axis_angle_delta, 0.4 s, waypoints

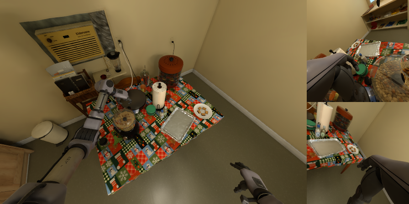R 360 -386 326, 0 0 -100, 100 0 0, 96, tips 15 -12 123, 26 105 124, 5 106 125, -16 106 122, -40 102 103. L 585 394 320, -1 1 -100, -49 87 1, 28, tips 15 -17 116, 23 -76 115, 5 -44 74, -11 -40 65, -27 -38 59. Base. Head 20 55. Camera 228 25 995, 54 20 -82, 34 -94 0

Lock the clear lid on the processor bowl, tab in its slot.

right position: 0.0 0.0 0.0
left position: -0.1 0.1 -1.8; rotation: -0.08 -0.21 -0.97 2.5; gripper: 4.3; thumb: 0.0 1.0 0.4; index: 0.1 -1.1 0.8; middle: 0.0 0.0 0.0; ring: 0.0 0.0 0.0; little: 0.0 0.0 0.0
base: 0.0 0.0 0.0
head: -0.1 0.0
